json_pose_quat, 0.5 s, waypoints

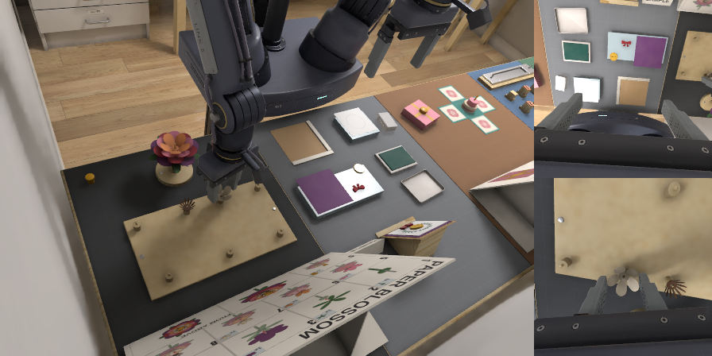R 366 -321 47, 0 0 -100, 28 -96 0, 43. L 377 -5 308, 0 0 -100, 0 -100 0, 110. Base. Camera 753 -570 677, -47 43 -77, 47 86 20
{"right": {"position": [0.366, -0.321, 0.047], "rotation": [0.000, 0.990, 0.144, -0.001], "gripper": 0.043}, "left": {"position": [0.377, -0.005, 0.308], "rotation": [0.001, -1.000, 0.000, 0.001], "gripper": 0.110}, "base": [0.000, 0.000, 0.000]}

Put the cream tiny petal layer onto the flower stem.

{"right": {"position": [0.367, -0.321, 0.056], "rotation": [-0.002, 0.990, 0.139, 0.001], "gripper": 0.040}, "left": {"position": [0.378, -0.005, 0.308], "rotation": [-0.001, -1.000, 0.000, -0.001]}}
